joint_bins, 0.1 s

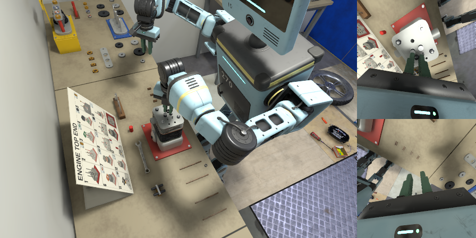R joints 118 66 -78 116 -76 107 8, 397 -328 282, 0 0 -100, 71 -71 -1, 21. L joints 120 16 -88 99 -78 93 133, 424 13 243, 0 0 -100, -76 65 0, 12. Torso joints 469. Base. Camera 653 502 920, -30 -51 -81, -91 40 8

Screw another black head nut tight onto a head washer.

128 128 128 128 128 128 128 49 129 122 128 129 130 127 145 1 128 128 128 128
